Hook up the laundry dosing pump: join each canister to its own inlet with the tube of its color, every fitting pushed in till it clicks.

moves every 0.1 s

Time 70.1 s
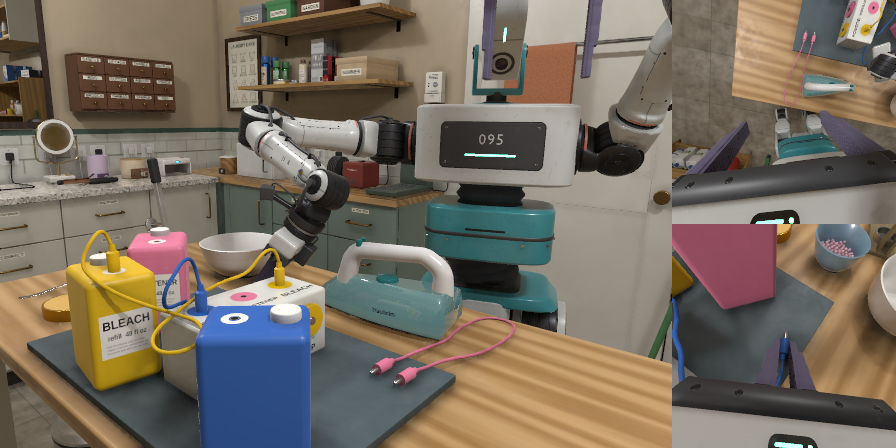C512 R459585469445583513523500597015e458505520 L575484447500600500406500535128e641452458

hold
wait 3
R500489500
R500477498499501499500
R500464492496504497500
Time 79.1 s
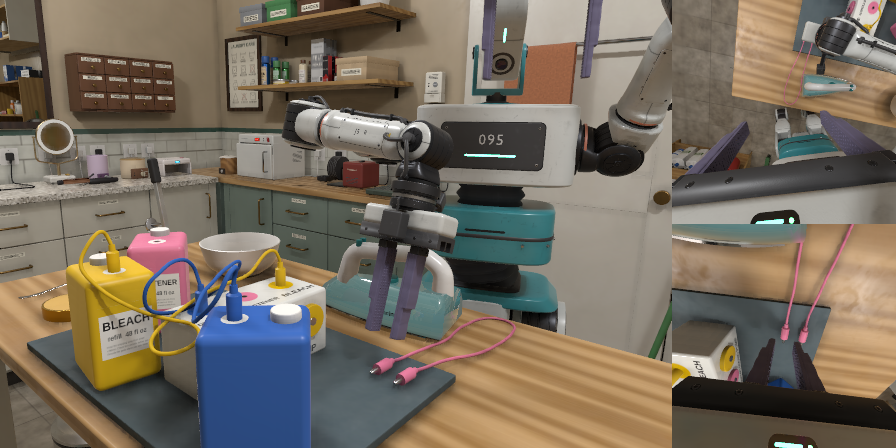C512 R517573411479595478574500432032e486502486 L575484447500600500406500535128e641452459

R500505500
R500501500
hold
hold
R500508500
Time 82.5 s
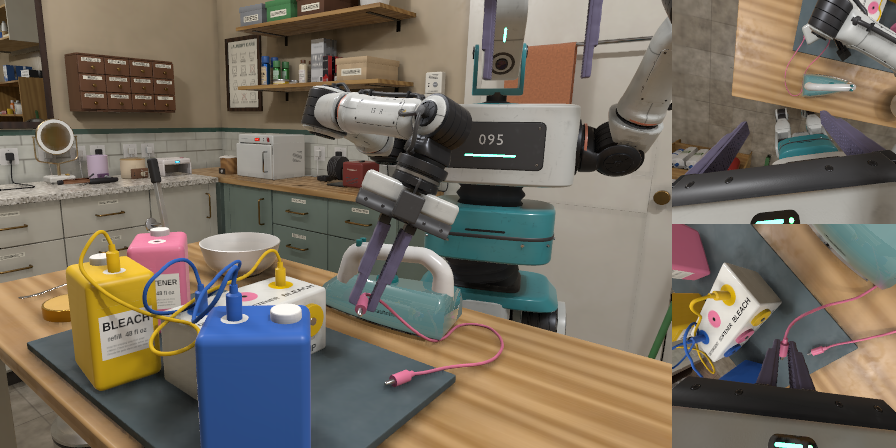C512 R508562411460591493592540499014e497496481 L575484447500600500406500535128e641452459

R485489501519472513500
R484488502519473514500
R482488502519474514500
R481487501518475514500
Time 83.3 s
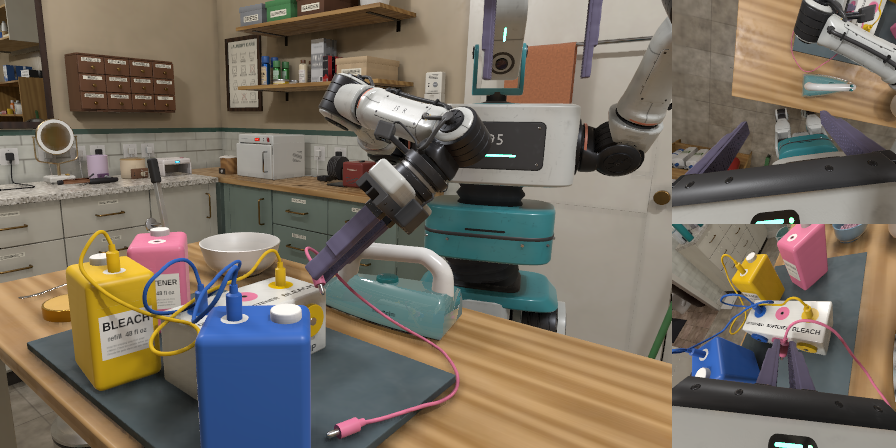C512 R491552412427568498539544581014e505492478 L575484447500600500406500535128e641451459

R477496503521483517500
R477498504522484518500
R477501504522486518500
R476502505521487519500
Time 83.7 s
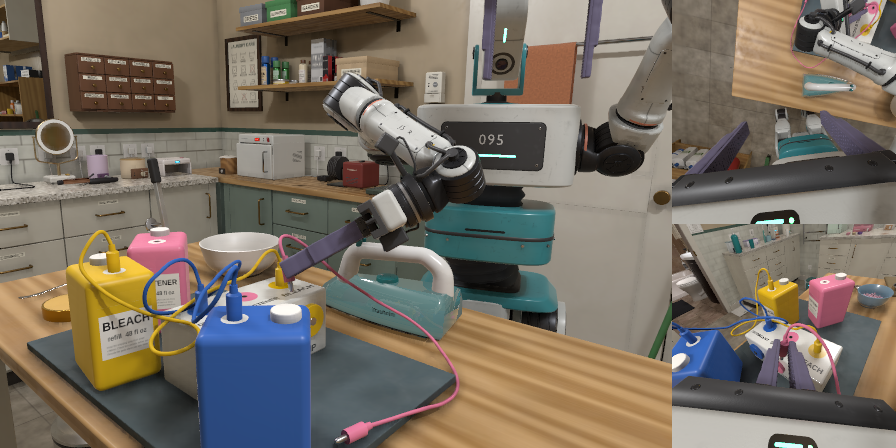C512 R481551414412547497507521598014e507493478 L575484447500600500406500535128e641452459

R477502505519488516500
R478503505515491512500
R479503505508496506500
R481504505502499502500
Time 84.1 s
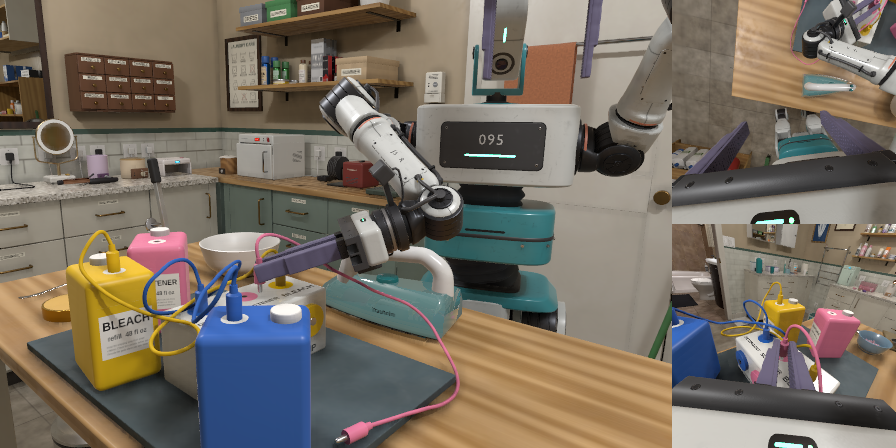C512 R471552416405530493492499600014e504494478 L575484447500600500406500535128e641452459

R485502504
R489501503e495496503
R495500501
hold
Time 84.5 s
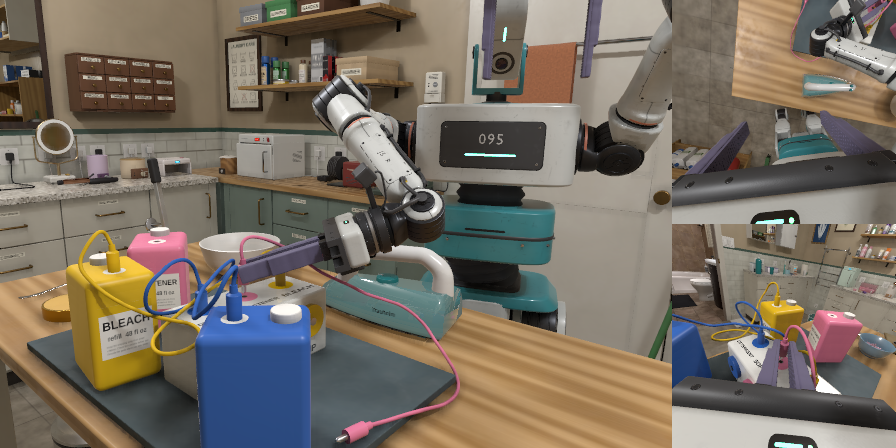C512 R466553417405530493492499600014e502493479 L575484447500600500406500535128e641451459

hold
R499500500
hold
hold
hold
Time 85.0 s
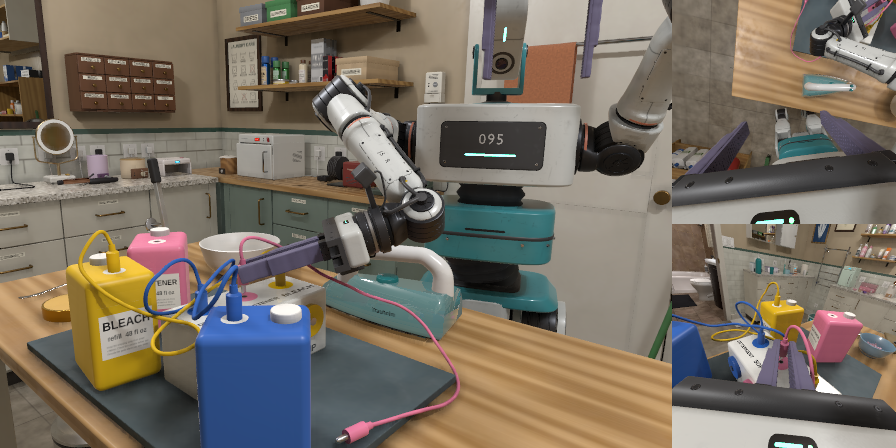C512 R466553417405530493492499600014e502493479 L575484447500600500406500535128e641451458

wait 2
R500501500
R500502500
R500504500
R500506500
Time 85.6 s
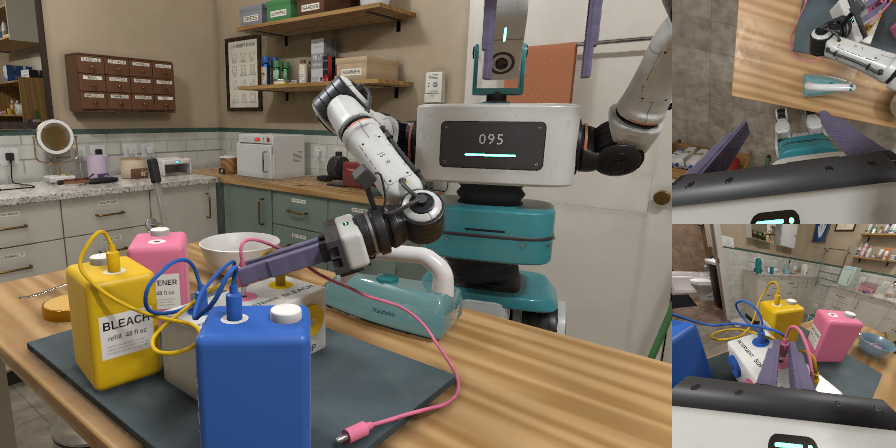C512 R466554417405530493493499600014e502494479 L575484447500600500406500535128e641451458

R500508500
R500509500
R499511501
R499513500
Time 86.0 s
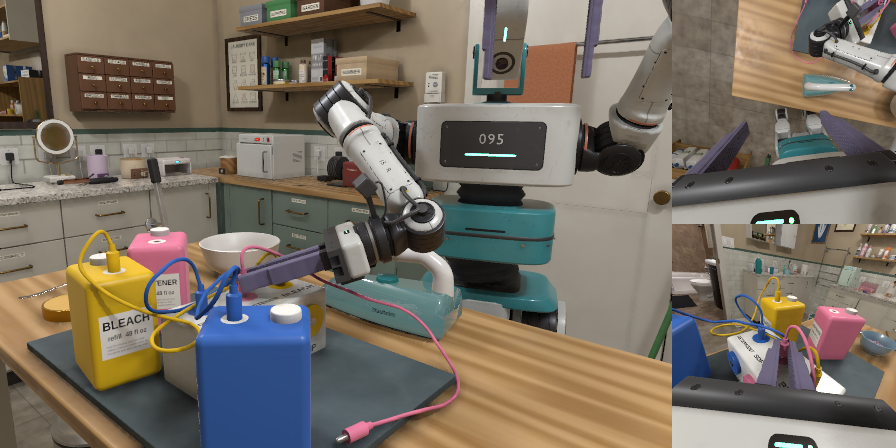C512 R466556417405529493492500600014e502496478 L576484447500600500406500535128e641451459

R499514500
R499515500
hold
R499512501
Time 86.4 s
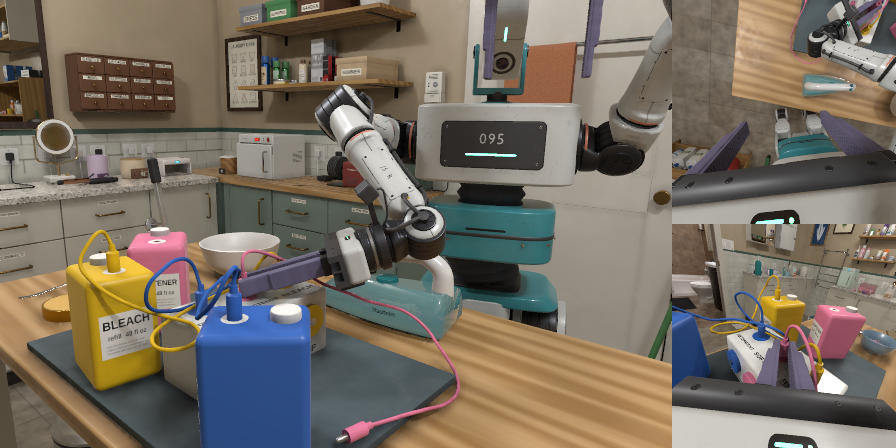C512 R467558417404528493493500600014e503498478 L576484448500600500406500535128e641451458

hold
hold
R499506501
R499501501
R499499501
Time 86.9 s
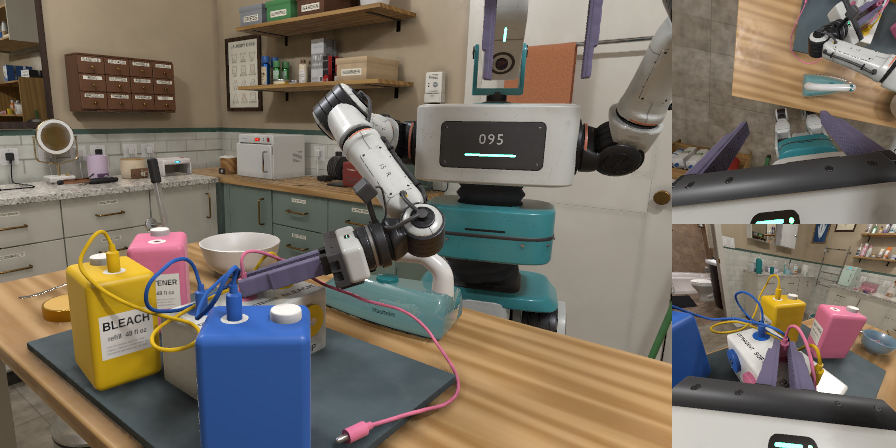C512 R466558417405530493492500600014e502497478 L575484447500600500406500535128e641452458

hold
hold
R499498501500500501517
hold
hold
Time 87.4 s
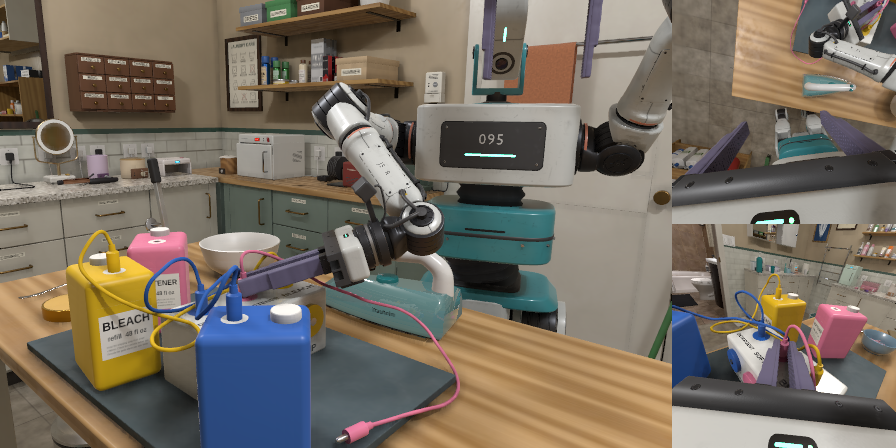C512 R466558417405530492492500600014e502497478 L575484447500600500406500535128e641451459

hold
R500499501
hold
R504500500
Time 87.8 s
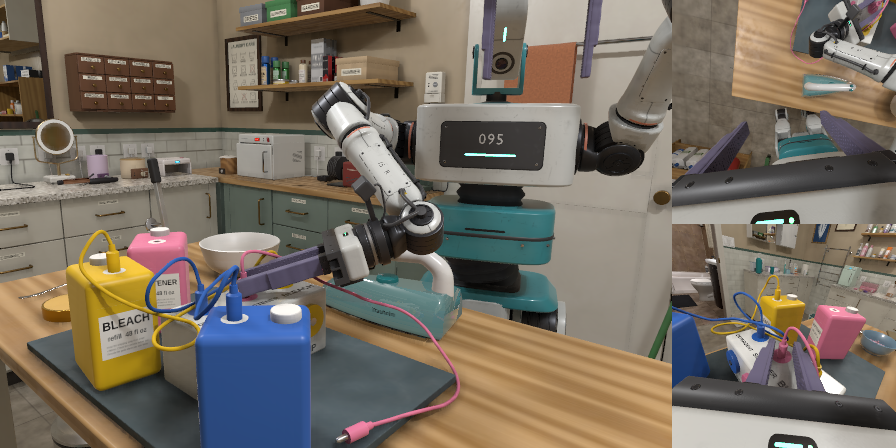C512 R466557417405530493492500600031e502496478 L575484447500600500406500535128e641451459

R511497501
R519494501
R525491501
R528490499496501498500e514493497
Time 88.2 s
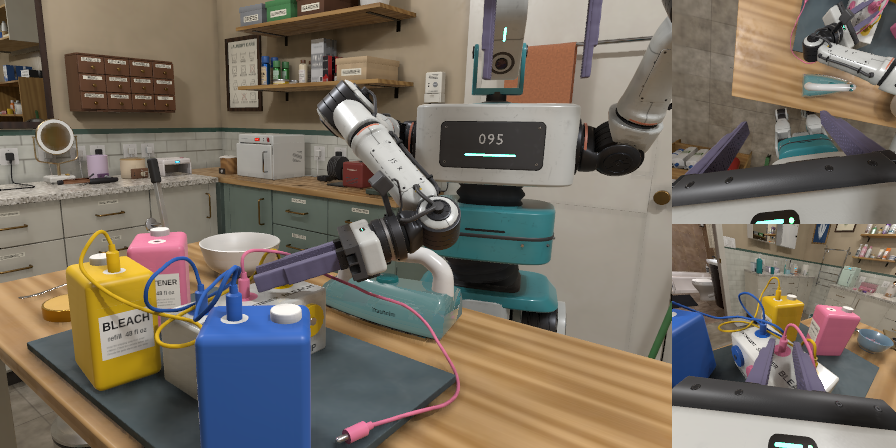C512 R474555418405530492492500600031e505495478 L575484447500600500406500535128e641451458

R529489495488503495500e513492498
R525493490481505492500e508497498
R518498485476506490500e504500498
R512503483475507489500
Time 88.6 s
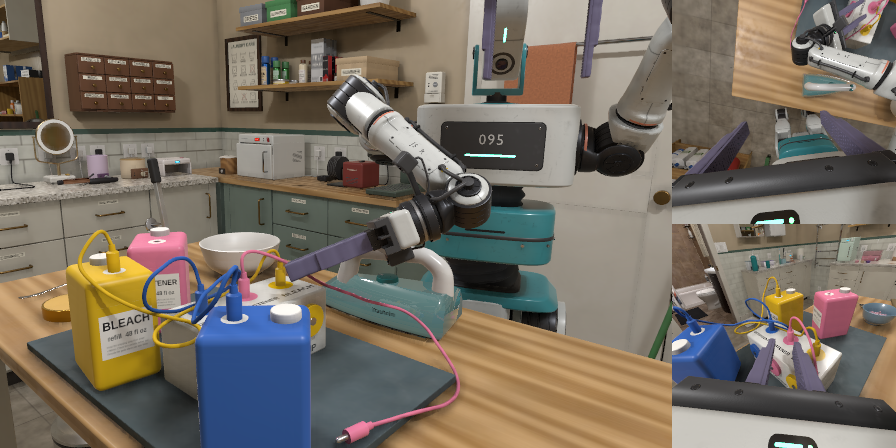C512 R484552414408538490500526597031e509493477 L576484447500600500406500535128e641452459

R510504482475508489500
R509505483476510489500
R509506483476510488500
R508506483476511488500
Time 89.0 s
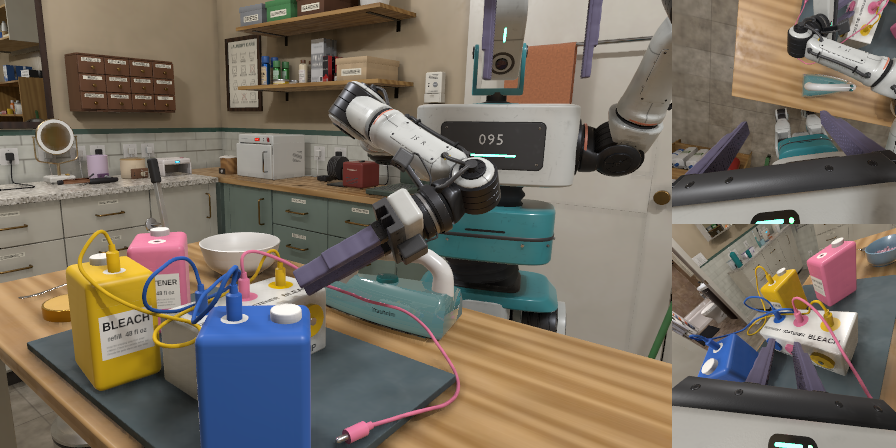C512 R489554406414550486521557579031e509496476 L575484447500600500406500535128e641452459

R508506483477512488500
R509507483478512487500
R509508483478512487500
R510508484479513487500e504505498
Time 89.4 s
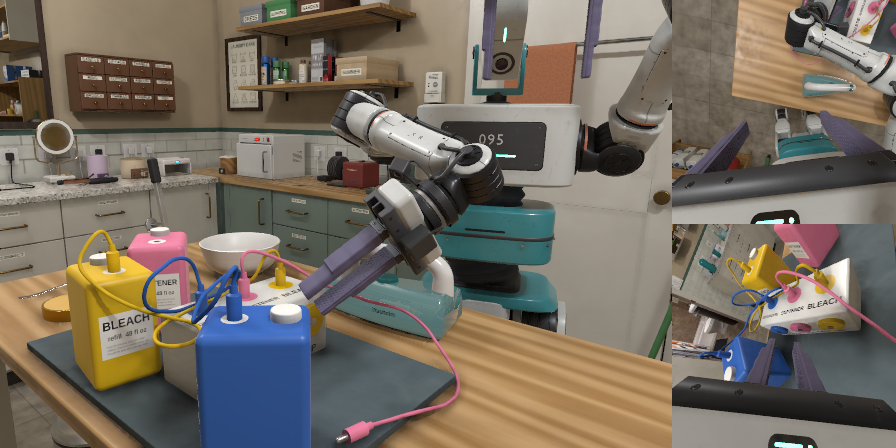C512 R493557399422561483547573550031e510500475 L575484447500600500406500535128e641452459

R511509484480514487500e508505497
R513511484480515487500
R514512484480515486500
R514511484480514486500
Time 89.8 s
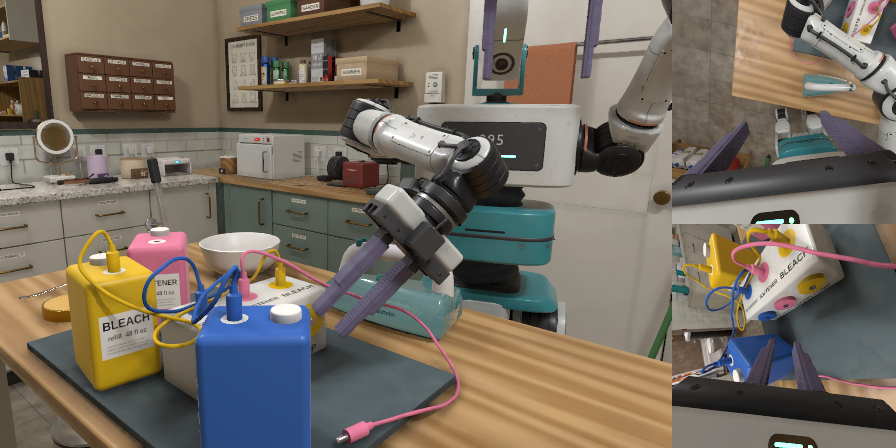C512 R498561392432571480570570514031e514503473 L576484447500600500406500535128e641452459

R514512484480514487500
R514511484480514487500
R513509484480514486500
R510505483480515486500
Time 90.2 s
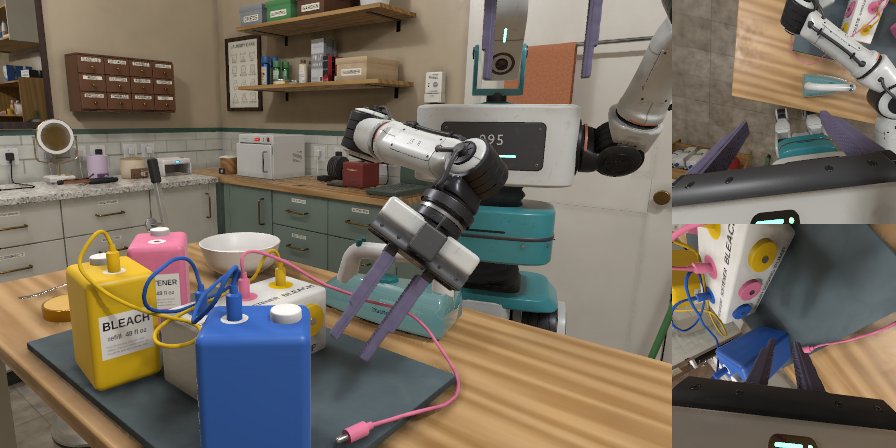C512 R504566385443577472582553478031e514507473 L576484447500600500406500535128e641452459

R506501483481516486500
R504499483481516486500
R501497482482516486500e497499502
R499502482483515486500
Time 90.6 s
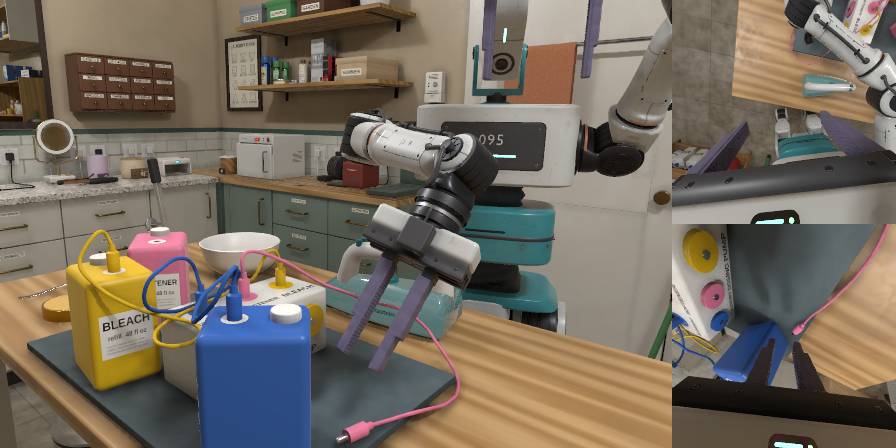C512 R506566378452579463581524446031e513508473 L575484447500600500406500535128e641452459

R498510483483515487500
R498516488487511490500
R499517495493505494500
R500513499
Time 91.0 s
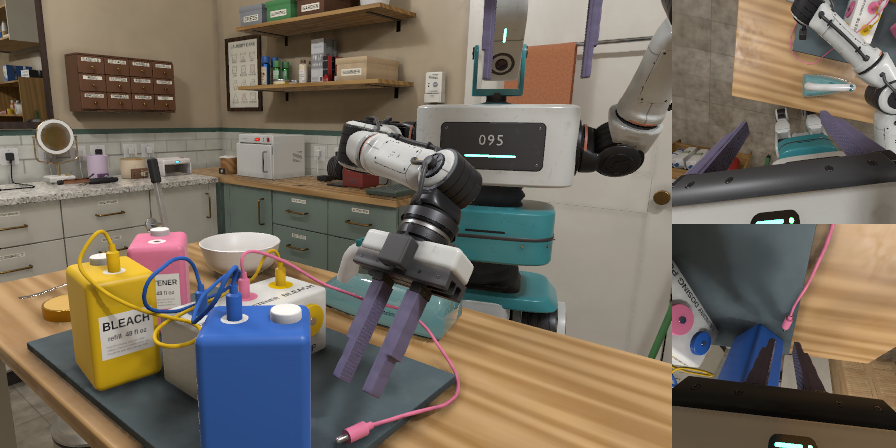C512 R506571372457579456572501431031e511512473 L575484447500600500406500535128e641452459

R500507500500501499500
R500501500
hold
hold
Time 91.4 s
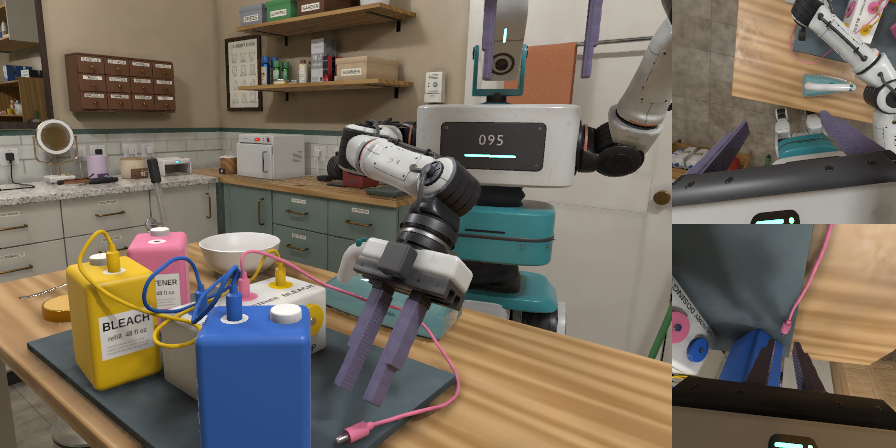C512 R506573372457579456572500430031e512513473 L575484447500600500406500535128e641452459

hold
R500508500500501501500
R500517501500503501500
R500521501500503500500
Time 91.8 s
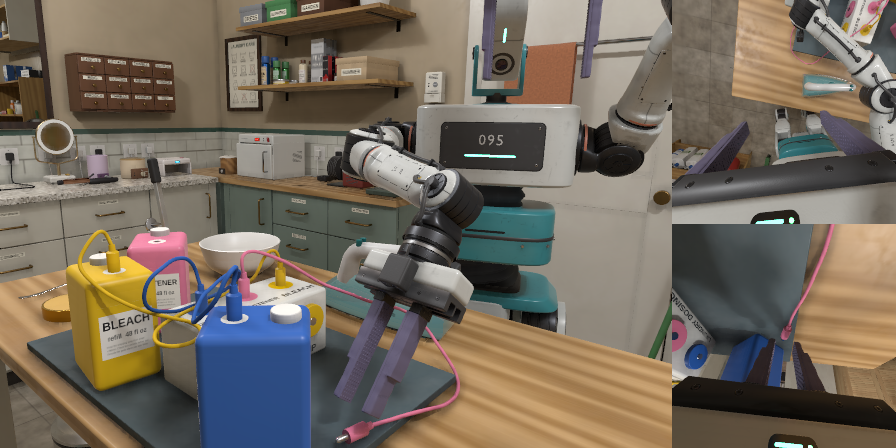C512 R506578373456579458570501428031e514515473 L575484447500600500406500535128e641452459

R500520500
R500516500
R500511500
R500506500
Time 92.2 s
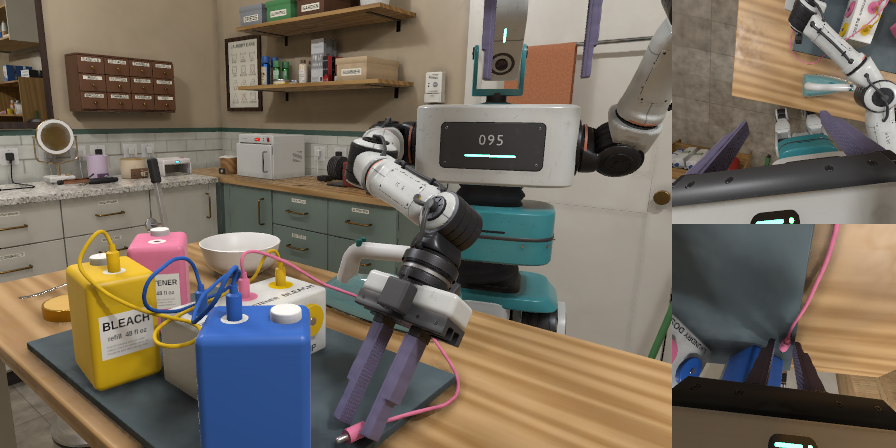C512 R506584373456579458569500428031e515519473 L575484447500600500406500535128e641452459

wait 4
R500500500500500500468
hold
hold
hold
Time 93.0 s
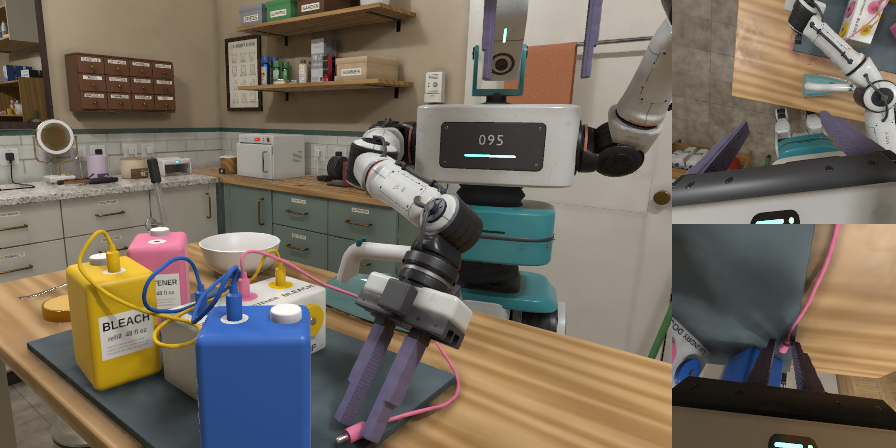C512 R506584373456579458569500428030e515519473 L575484447500600500406500535128e641452459

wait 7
R501500500
hold
R500500500
hold
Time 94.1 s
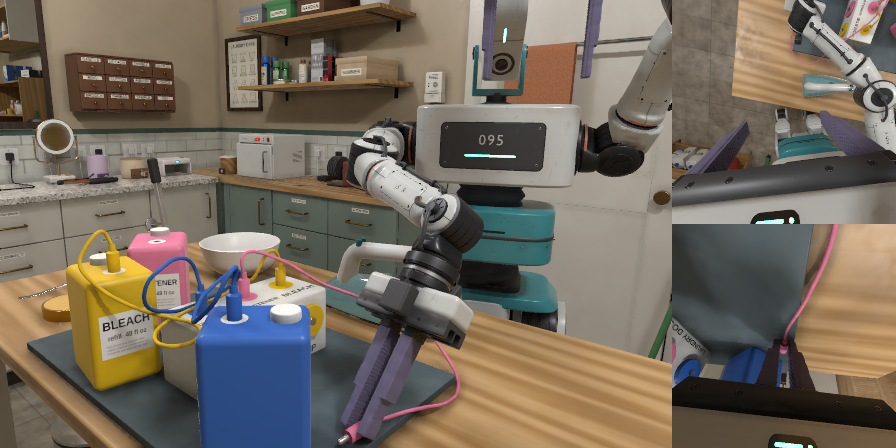C512 R506584373456579458569500428015e516519473 L575484447500600500406500535128e641452459

R500498500
R500486500
R500472500
R499459501501499501500e494475501 Le500499500
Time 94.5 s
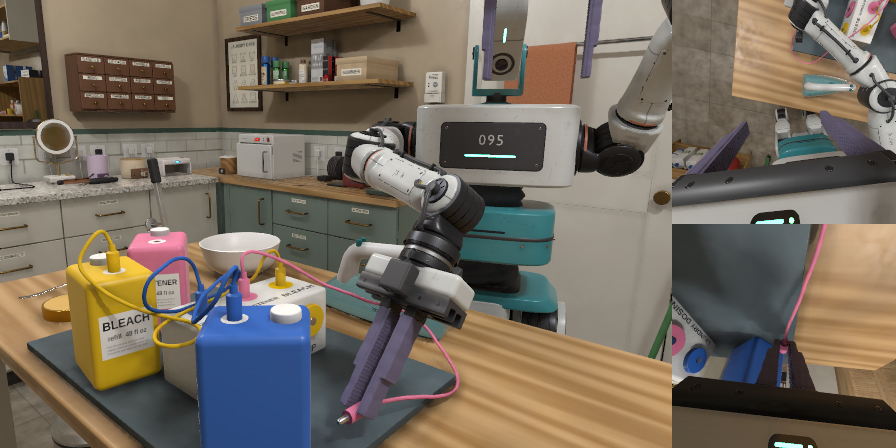C512 R506576373456579458570500428015e514516473 L575484447500600500406500535128e641452459

R499450501502497503500e497471501
R497444502504494505500e498471502
R496444504506490507500e496470504
R494447508508487511500e493470507
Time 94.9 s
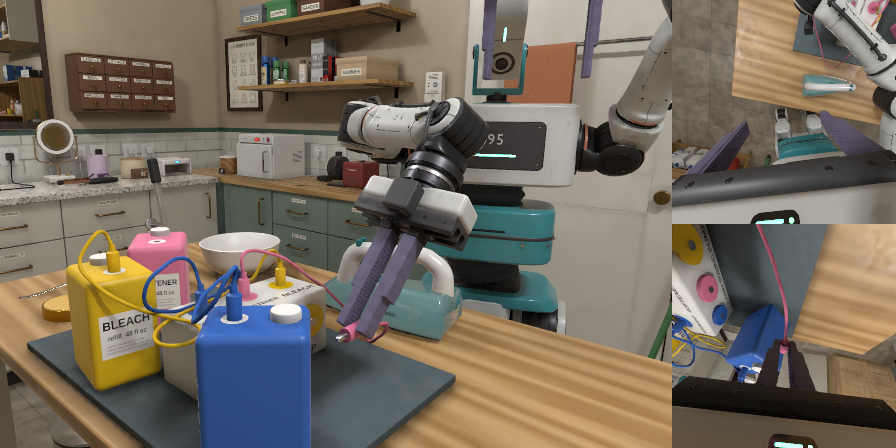C512 R505552374454577457577512438015e512503474 L575484447500600500406500535128e641451459

R494454513510484513500
R494464520512482515500
R494473525513482515500
R494482529515482515500
